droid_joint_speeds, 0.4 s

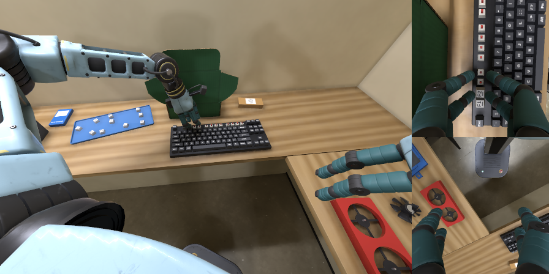R joints 118 51 -72 127 129 -108 -4, 284 -151 1255, 0 0 -100, 0 100 0, 112, tips 19 -66 131, 19 66 131, -19 66 131, -19 -66 131. L joints -48 121 39 107 -66 55 -116, 492 254 1056, 16 -27 -95, -85 -52 0, 16, tips 19 16 131, 19 -16 131, -19 -16 131, -19 15 130. Torso joints 779. Base. Camera 123 33 1475, 58 27 -77, 42 -91 0

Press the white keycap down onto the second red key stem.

[0.00, 0.00, 0.00, 0.00, 0.00, 0.00, 0.00, 0.00, 0.000, 0.000, 0.000, 0.000, 0.000, 0.000, 0.000, 0.000, 0.000, 0.000, 0.000, 0.000, -0.01, 0.00, 0.00, 0.00, 0.00, -0.01, 0.00, 0.95, 0.000, -0.009, -0.001, 0.000, 0.012, -0.002, 0.000, 0.013, -0.003, 0.000, -0.011, -0.002, 0.000, 0.000, 0.000, 0.000]
